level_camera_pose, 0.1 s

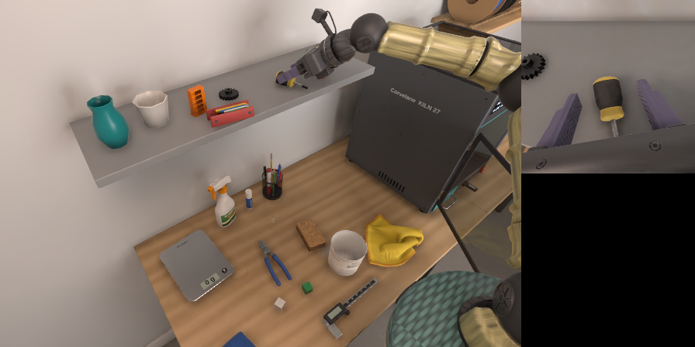R 70 359 753, -68 58 44, 54 0 84, 66. Camera 916, -1 70 72, 100 1 0
R517590438432558544554500584066

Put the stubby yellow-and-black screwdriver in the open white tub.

R516593439432558544554500584066
